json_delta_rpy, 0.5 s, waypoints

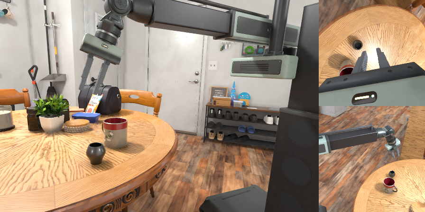R -1 901 241, -2 34 -94, -5 94 34, 29. Camera -591 938 300, 89 -41 -19, -41 -91 3

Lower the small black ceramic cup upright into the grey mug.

{"arm": {"position": {"x": -0.1, "y": -0.4, "z": -126.3}, "rotation": {"roll": 0.9, "pitch": 0.0, "yaw": 0.0}}}
